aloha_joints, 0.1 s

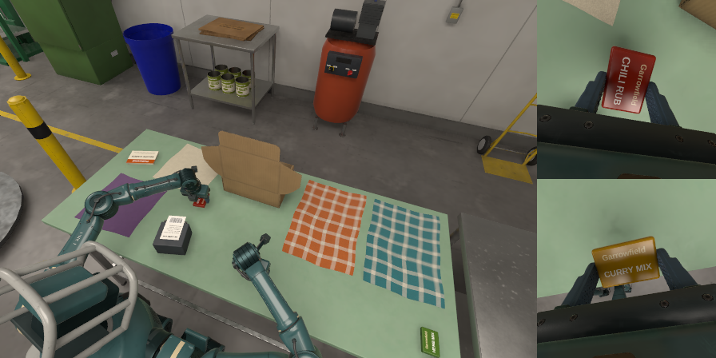R joints 113 71 -84 124 -80 99 -125, 382 -284 969, 26 0 -97, 0 -100 0, 79. L joints 106 12 -105 60 97 -80 58, 623 85 899, 25 6 -97, 20 -98 -1, 54. Torso joints 246. Base. Camera 28 -448 1857, 64 23 -74, 36 -93 2
[1.856, 0.207, -1.837, 1.043, 1.690, -1.405, 1.017, 0.49, 1.977, 1.231, -1.474, 2.170, -1.397, 1.729, -2.185, 0.72, 0.246, 0.000, 0.000, 0.000]

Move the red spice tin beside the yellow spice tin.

[1.836, 0.292, -1.844, 1.048, 1.673, -1.381, 0.942, 0.40, 1.978, 1.232, -1.474, 2.171, -1.397, 1.730, -2.185, 0.63, 0.246, 0.000, 0.000, 0.000]
